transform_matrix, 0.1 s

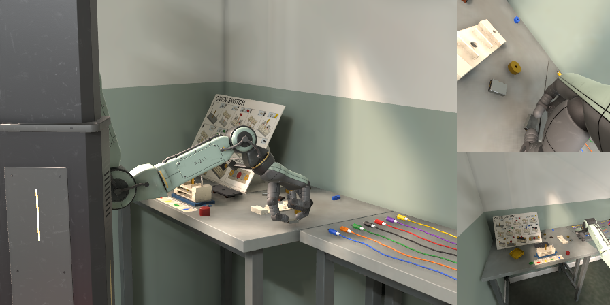R 268 -524 13, -24 -17 -96, 48 -88 3, 11, tips 23 34 129, 24 76 131, 8 53 77, -14 50 69. Base. Camera -1562 -491 545, 98 7 -19, 7 -100 0
matrix: 0.841 0.483 -0.243 0.268 0.453 -0.875 -0.170 -0.524 -0.294 0.033 -0.955 0.013; gripper: 0.011; thumb: 0.023 0.034 0.129; index: 0.024 0.076 0.131; middle: 0.008 0.053 0.077; ring: -0.014 0.050 0.069
base: 0.000 0.000 0.000

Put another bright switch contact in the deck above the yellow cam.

matrix: 0.841 0.483 -0.243 0.268 0.453 -0.875 -0.170 -0.524 -0.294 0.033 -0.955 0.033; gripper: 0.000; thumb: 0.023 0.037 0.127; index: 0.025 0.072 0.129; middle: 0.008 0.054 0.076; ring: -0.014 0.051 0.068
